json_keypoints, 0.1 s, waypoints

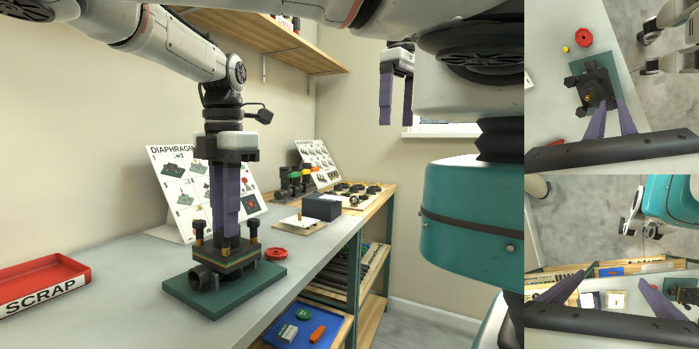R 322 -280 1150, 0 0 -100, 0 100 0, 128. L 411 197 954, 0 0 -100, -100 0 0, 24. Base. Camera 11 480 1113, 73 -67 -13, -68 -73 0
{"right": {"points": [321.7, -280.0, 1269.5, 321.6, -353.8, 1149.5, 321.6, -205.8, 1149.6]}, "left": {"points": [410.8, 196.7, 1073.8, 389.2, 197.0, 953.7, 433.1, 197.0, 953.8]}, "base": [0.0, 0.0, 0.000]}

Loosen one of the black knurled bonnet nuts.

{"right": {"points": [322.0, -279.7, 1269.6, 322.0, -353.6, 1149.5, 322.0, -205.6, 1149.7]}, "left": {"points": [410.7, 196.8, 1073.3, 387.3, 211.0, 953.2, 435.0, 182.7, 953.4]}}
